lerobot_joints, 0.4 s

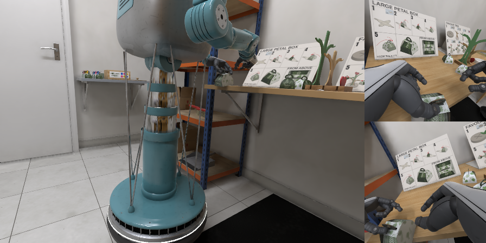R joints -17 13 -11 122 37 -34 40, 387 -83 872, 24 85 -47, 96 -27 0, 7, tips 15 31 125, 16 62 125, 6 44 75. L joints 46 46 -82 108 20 -16 96, 414 29 852, -14 -77 -62, -98 18 1, 36, tips 15 -11 124, 15 -80 126, 7 -44 74. Torso joints 329. Base. Camera -379 -714 785, 56 80 -21, 83 -56 5
{"right_j1.pos": -16.8, "right_j2.pos": 13.0, "right_j3.pos": -11.4, "right_j4.pos": 122.3, "right_j5.pos": 37.1, "right_j6.pos": -33.7, "right_j7.pos": 40.1, "right_grip.pos": 8, "right_thumb_x.pos": 14.9, "right_thumb_y.pos": 30.5, "right_thumb_z.pos": 124.6, "right_index_x.pos": 15.7, "right_index_y.pos": 62.2, "right_index_z.pos": 125.4, "right_middle_x.pos": 6.3, "right_middle_y.pos": 43.7, "right_middle_z.pos": 74.9, "left_j1.pos": 46.4, "left_j2.pos": 45.8, "left_j3.pos": -81.8, "left_j4.pos": 107.6, "left_j5.pos": 20.2, "left_j6.pos": -16.3, "left_j7.pos": 96.3, "left_grip.pos": 37, "left_thumb_x.pos": 15.1, "left_thumb_y.pos": -10.9, "left_thumb_z.pos": 123.9, "left_index_x.pos": 14.9, "left_index_y.pos": -80.3, "left_index_z.pos": 125.6, "left_middle_x.pos": 6.6, "left_middle_y.pos": -43.5, "left_middle_z.pos": 74.3, "t1.pos": 329.0, "forward.pos": 0.0, "left.pos": 0.0, "turn_left.pos": 0.0}

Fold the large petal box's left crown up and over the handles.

{"right_j1.pos": -15.6, "right_j2.pos": 17.6, "right_j3.pos": -14.6, "right_j4.pos": 122.1, "right_j5.pos": 33.2, "right_j6.pos": -30.7, "right_j7.pos": 47.7, "right_grip.pos": 8, "right_thumb_x.pos": 14.7, "right_thumb_y.pos": 30.5, "right_thumb_z.pos": 124.6, "right_index_x.pos": 15.6, "right_index_y.pos": 62.6, "right_index_z.pos": 125.5, "right_middle_x.pos": 6.2, "right_middle_y.pos": 43.7, "right_middle_z.pos": 74.2, "left_j1.pos": 46.1, "left_j2.pos": 45.6, "left_j3.pos": -81.6, "left_j4.pos": 107.3, "left_j5.pos": 19.8, "left_j6.pos": -16.2, "left_j7.pos": 96.3, "left_grip.pos": 32, "left_thumb_x.pos": 13.5, "left_thumb_y.pos": -16.6, "left_thumb_z.pos": 123.8, "left_index_x.pos": 15.2, "left_index_y.pos": -80.7, "left_index_z.pos": 125.5, "left_middle_x.pos": 6.6, "left_middle_y.pos": -43.4, "left_middle_z.pos": 74.4, "t1.pos": 329.5, "forward.pos": 0.0, "left.pos": 0.0, "turn_left.pos": 0.0}
